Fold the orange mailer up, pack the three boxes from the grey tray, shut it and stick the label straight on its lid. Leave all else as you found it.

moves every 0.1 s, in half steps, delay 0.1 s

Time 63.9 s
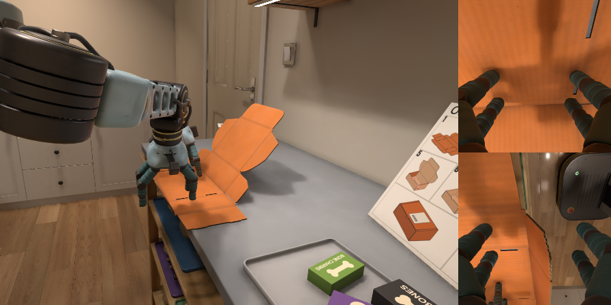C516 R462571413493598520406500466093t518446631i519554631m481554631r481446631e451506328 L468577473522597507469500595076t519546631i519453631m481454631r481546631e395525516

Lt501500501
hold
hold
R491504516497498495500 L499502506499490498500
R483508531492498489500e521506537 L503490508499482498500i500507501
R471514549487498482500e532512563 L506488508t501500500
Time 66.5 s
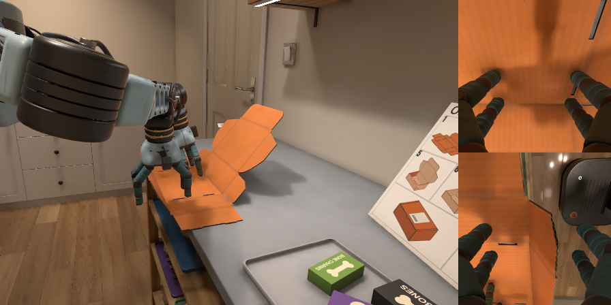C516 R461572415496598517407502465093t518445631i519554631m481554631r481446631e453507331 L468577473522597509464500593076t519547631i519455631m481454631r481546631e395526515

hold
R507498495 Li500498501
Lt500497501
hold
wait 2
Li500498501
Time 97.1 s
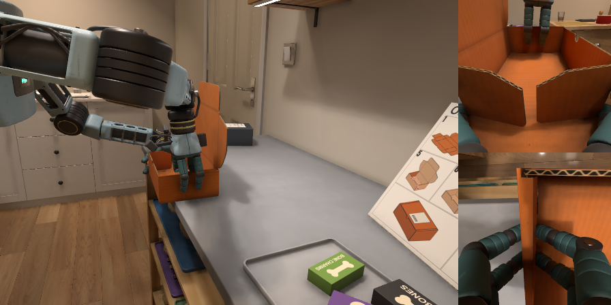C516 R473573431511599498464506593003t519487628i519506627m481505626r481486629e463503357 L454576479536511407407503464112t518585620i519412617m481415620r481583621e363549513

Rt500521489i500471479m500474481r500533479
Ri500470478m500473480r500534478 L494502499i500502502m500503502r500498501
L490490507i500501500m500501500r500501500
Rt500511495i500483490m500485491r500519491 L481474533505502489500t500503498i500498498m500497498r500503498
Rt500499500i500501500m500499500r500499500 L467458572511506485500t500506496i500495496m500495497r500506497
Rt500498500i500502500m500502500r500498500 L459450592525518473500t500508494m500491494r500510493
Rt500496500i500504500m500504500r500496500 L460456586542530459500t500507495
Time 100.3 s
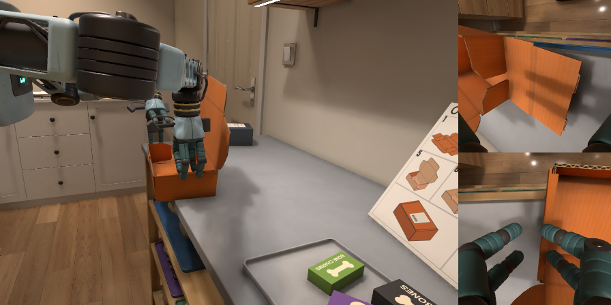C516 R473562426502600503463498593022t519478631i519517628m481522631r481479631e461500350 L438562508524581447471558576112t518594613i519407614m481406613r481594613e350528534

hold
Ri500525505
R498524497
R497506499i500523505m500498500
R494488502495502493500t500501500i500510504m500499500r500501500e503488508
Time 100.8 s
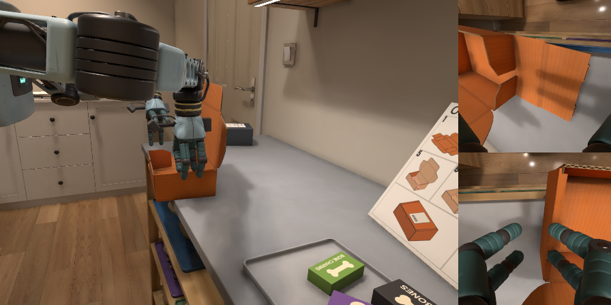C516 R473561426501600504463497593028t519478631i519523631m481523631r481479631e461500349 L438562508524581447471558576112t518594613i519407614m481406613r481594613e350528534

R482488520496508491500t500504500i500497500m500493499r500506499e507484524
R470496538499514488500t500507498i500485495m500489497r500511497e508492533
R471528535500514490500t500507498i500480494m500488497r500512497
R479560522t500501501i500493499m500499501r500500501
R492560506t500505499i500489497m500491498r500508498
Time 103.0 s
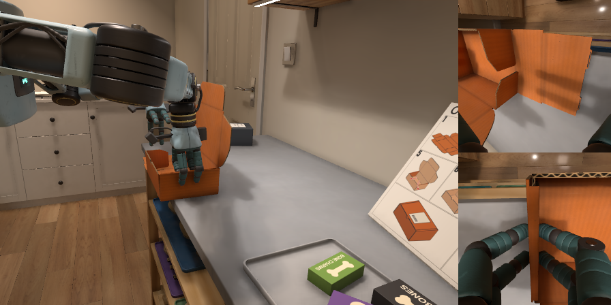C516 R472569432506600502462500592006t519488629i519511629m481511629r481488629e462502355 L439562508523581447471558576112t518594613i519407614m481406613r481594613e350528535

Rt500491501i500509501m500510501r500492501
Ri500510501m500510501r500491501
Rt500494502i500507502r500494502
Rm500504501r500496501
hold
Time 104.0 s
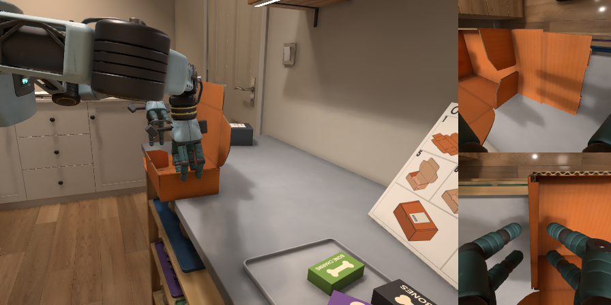C516 R472562432506600503461500592027t519478631i519521631m481522631r481478631e463499355 L438562508523581447471558576112t518594613i519407614m481406613r481594613e350528535

hold
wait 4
R498498497
hold
R499498496
hold
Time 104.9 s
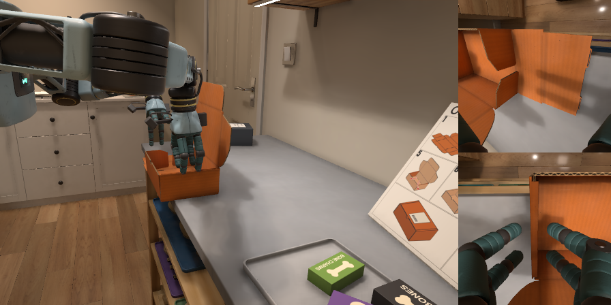C516 R472560432506600502461500592027t519478631i519521631m481522631r481478631e463499355 L438562508523581447471558576112t518594613i519407614m481406613r481594613e350528535

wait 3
Lt500497502i500503502m500504503r500496503
Lt500488509i500512509m500512510r500487510
Lt500479514i500521514m500522515r500478515
Lt500477514i500524515m500524515r500476515
Lt500483510m500519511r500481511
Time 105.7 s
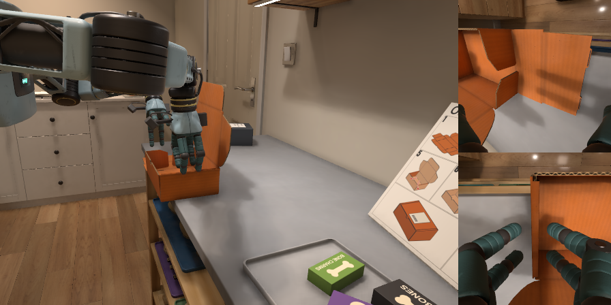C516 R472560432506600502461500592027t519478631i519521631m481522631r481478631e463499354 L438562508523581447471558576112t518579624i519419623m481419623r481581623e350528535

hold
Lm500505502r500495502
hold
R497498502t500494500i500506500m500506500r500494500 L499500498502504499500t500494500i500507500m500507500r500493500
R491488518501500504500t500492500i500509500m500508500r500492500 L498502497513522491500t500488500i500513500m500512500r500488500
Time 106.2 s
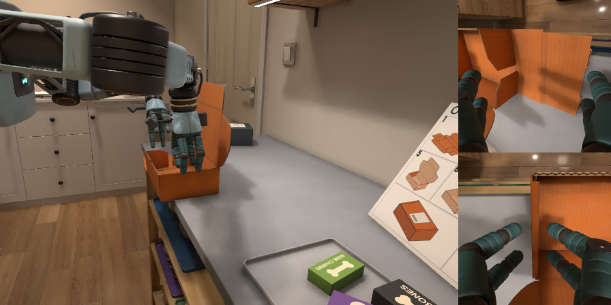C516 R472560432506600502461500592029t519477631i519522631m481523631r481477631e463499355 L438562508523581447471558576112t518565631i519434631m481435631r481565631e350528535

R482480541498502508500i500508500e507490549 L494508495526546482500r500488500
R470488569500502510500 L490512492544574472500t500489500i500511500m500511500r500489500
R461508588501500512500 L488518489555596464500t500498500i500504501m500503501r500496501
R459550575504500509500 L486520490562610459500t500487501i500521501m500520501r500480501
R464586550507500507500 L485520489565616457500t500496500i500504500m500503500r500496500
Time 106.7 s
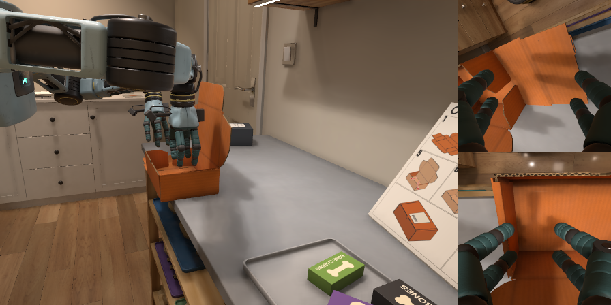C516 R467559444500600502462498592043t519470631i519530631m481530631r481470631e464498364 L437565508517590460516538591088t518552632i519448632m481447632r481552632e352527535

R476602522 L484520487565618457500t500497499m500501499
R487596506 L485520486565614457500t500497499i500504499m500503499r500496499
R494574499 L486518487559602462500t500502499i500496499m500498499r500503499
R498554497e495520503 L486514490549584469500
R499530498 L490508492531556481500t500503500
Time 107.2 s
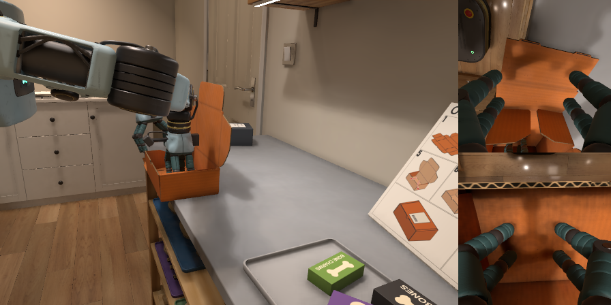C516 R463578448498600504462495592044t519470631i519530631m481530631r481470631e462508371 L434570506525596489585483550077t518547631i519454631m481453632r481546631e348523537

R499516498
Li500499500
L502502499502502499500r500501500
hold
hold
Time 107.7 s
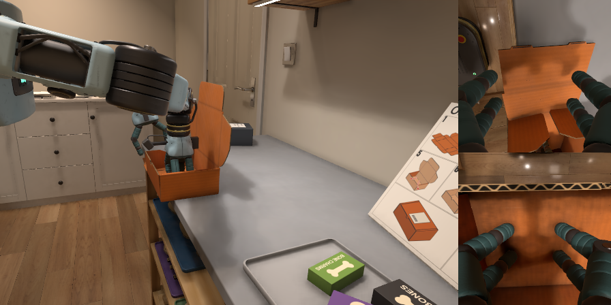C516 R463578448499600503462496593043t519470631i519530631m481530631r481470630e462508372 L434570506528596492590477537081t518549631i519451631m481452631r481548631e347522537

Rr500499501
Rt500499501 L498500501502498499500
L495504506509496496500
L479524519524492486500
L457554537544486472500
L462570543551486457500t500497500i500505500m500504500r500496500
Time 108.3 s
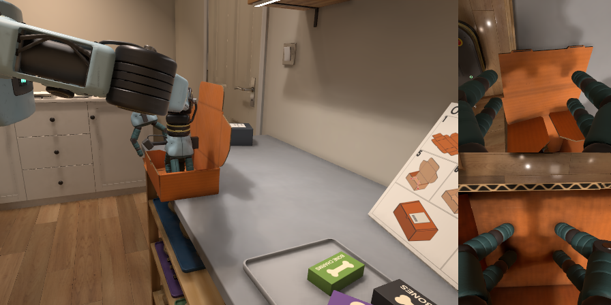C516 R463578448499600503462497593044t519470631i519530631m481530631r481470631e462508372 L432573508533595500587470538081t518549631i519451631m481452631r481548631e342520538

Rr500499502 L497564541543492450500t500491500i500514500m500514500r500486500
Rt500499502 L522536528528498456500t500496500i500506500m500506500r500494500
L522496514t500484499i500523498m500523498r500477498
L509462503507500485500t500499500i500499500m500498500r500502500
L500438500504500495500
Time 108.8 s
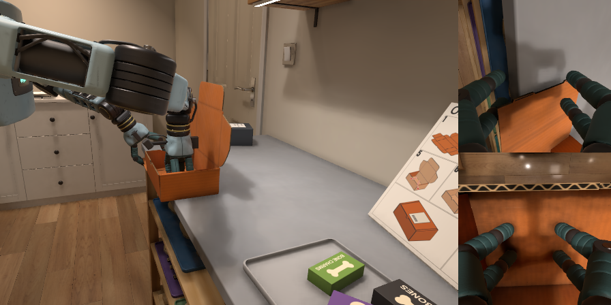C516 R463578448499600503462497593044t519470631i519530631m481530631r481470631e462507372 L432581515555580523574441532063t518541631i519462631m481462631r481538631e336520537

L502430499491510494500t500503500i500495500m500495500r500507500
Rt500499500 L502434499470526492500r500502500
L504438495452538487500t500496500i500506500m500505500r500494500
Rr500499500 L506438488443544484500t500486499i500522497m500522497r500478497
L514434481445540480500t500479496i500533492m500534492r500467492
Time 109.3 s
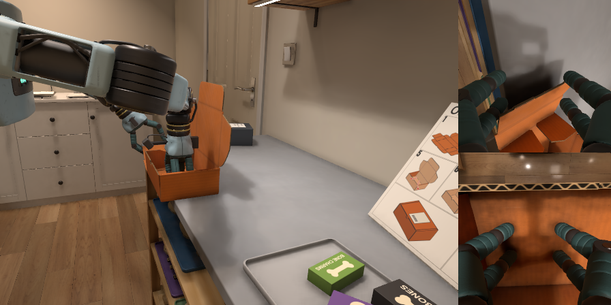C516 R463578448499600503462497593044t519470632i519530631m481530631r481470632e462507372 L432569515560579508574440531061t518539631i519461631m481459631r481539631e332504541

L521432478452534480500t500474493i500539485m500541486r500461485
R499514496 L526440477454506493500t500506501i500489502m500492501r500511502
L523458481448468519500m500482503r500521504
L521474485439434545500i500472508m500479503r500526505
L521488485433416561500m500484501r500515502
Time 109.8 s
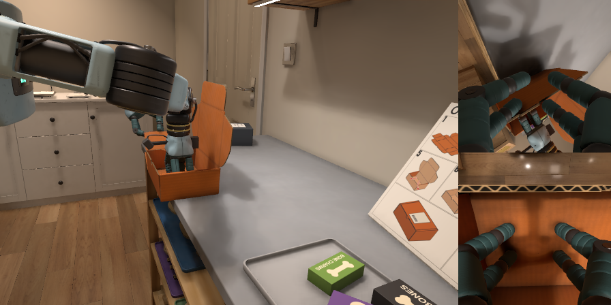C516 R463578448499600503462497592043t519470631i519530631m481530631r481470631e462507372 L435558510563572472575452546039t518530631i519475630m481470631r481528631e330495541

L524494486433410568500m500490500r500504500
L527500483433408571500r500498500
Rr500498501 L531502481433408571500m500499500
L536504478433408571500m500502500r500498500
L538504474434408573500m500504500
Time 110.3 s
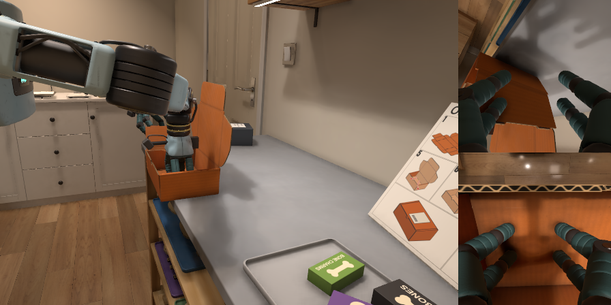C516 R463578448499600503462496592043t519471631i519530631m481530631r481470631e462507371 L439557508546583469543510590051t518534631i519466631m481458631r481535631e339512541

Rt500498501 L538502471434408573500m500505500
L529500472445424560500m500504500
L518498480466452538500m500503500
Rt500497501 Lm500502500
hold
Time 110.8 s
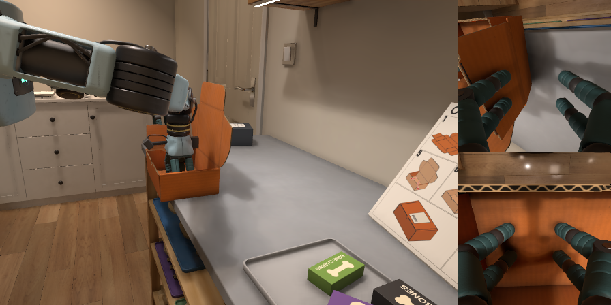C516 R463578448499600503462496592043t519471631i519530631m481530631r481470631e462507371 L445558503530584455476553581051t518534631i519466631m481465631r481535631e354523537

Lm500501500
hold
hold
Li500499500
L501500497500500500500m500499500
L502500496
Li500498500
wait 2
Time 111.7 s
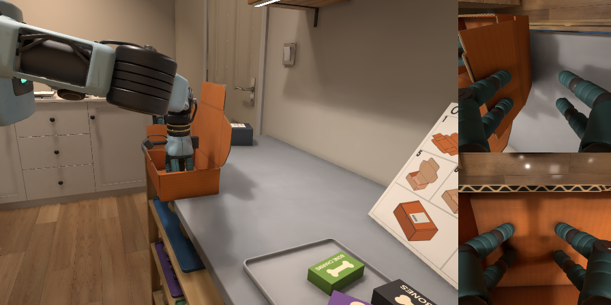C516 R463578448499600503462496592043t519470631i519530631m481530631r481470631e462507371 L445558502529584454472554579051t518534631i519466631m481466631r481535631e355523537

Rt500497500
L501498494
L510492479504500502500i500498500
Rt500497501 L516484460509498503500
L523480445513498505500
L525480438513498505500
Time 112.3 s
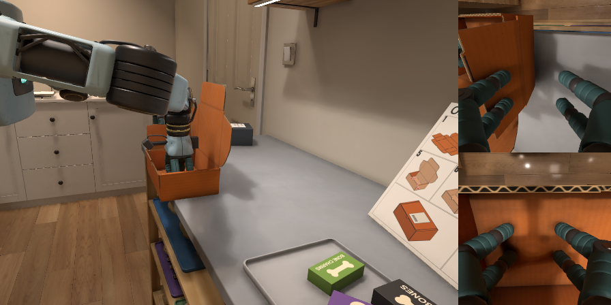C516 R463578449499600504462496592044t519470631i519530631m481530631r481470631e462507371 L447556498528586457471550581051t518534631i519466631m481466631r481535631e359524536

L528490432
L529506429
L529528429493502497500i500497500
L526544436487502495500
L518548446504500502500i500494500
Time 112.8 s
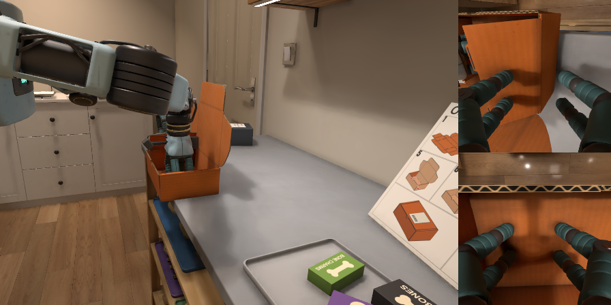C516 R463578448499600503462496592044t519470631i519530631m481530631r481470631e462507371 L452557486527587459471548582049t518534631i519469631m481466631r481535631e367527532

L510544459527496511500t500495500i500501501m500505500r500495500
L505534475540494516500i500504501
L503526486542494515500m500505500r500495500
L501524494539496514500t500494499i500508499m500508498r500491498
L502524496535496515500
